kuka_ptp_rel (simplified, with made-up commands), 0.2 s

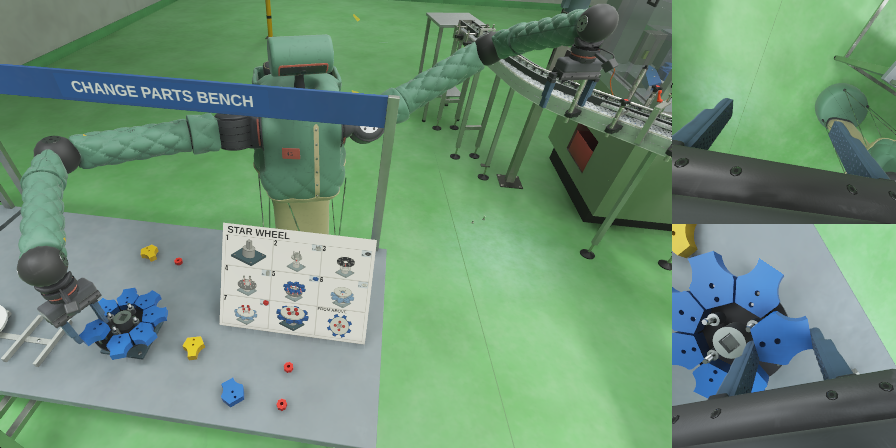R joints 103 73 -102 95 -81 82 -30, 762 -575 127, 11 14 -98, 77 -63 0, 57. L joints 35 119 -11 98 119 -112 2, 418 737 515, 0 0 -100, 0 -100 0, 110. Torso joints 582. Base. Camera 1390 -74 970, -74 12 -66, 14 99 3

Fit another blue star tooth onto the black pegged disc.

R: PTP_REL {A1 -0.11, A2 0.05, A3 -0.01, A4 0.02, A5 -0.05, A6 -0.13, A7 -0.03}
R: GRIP(47.3)
L: PTP_REL {A1 0.08, A2 0.02, A3 -0.03, A4 0.03, A5 0.01, A6 -0.01, A7 0.01}
